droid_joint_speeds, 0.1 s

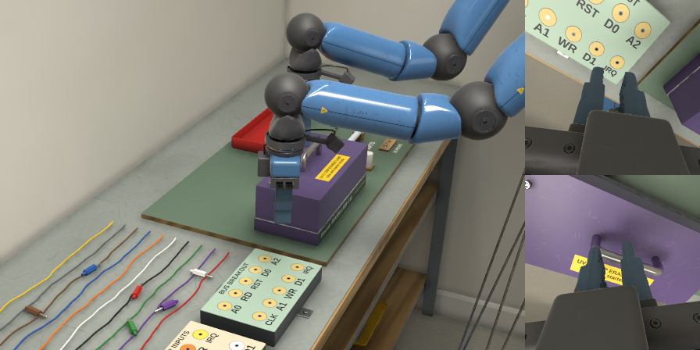R joints -14 25 85 0 -111 10, 563 -97 183, 0 0 -100, 6 -100 0, 21. L joints -5 33 67 0 -100 0, 628 167 157, 0 0 -100, -8 -100 0, 20. Torso joints 819. Base. Camera 788 1435 873, -9 -89 -45, -100 8 2

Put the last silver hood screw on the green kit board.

[-0.26, 0.58, -1.12, -0.05, 0.50, 0.82, 0.78, 0.00, 0.01, -0.02, 0.00, 0.01, 0.00, 0.79, 0.000, 0.000, 0.000, 0.00]
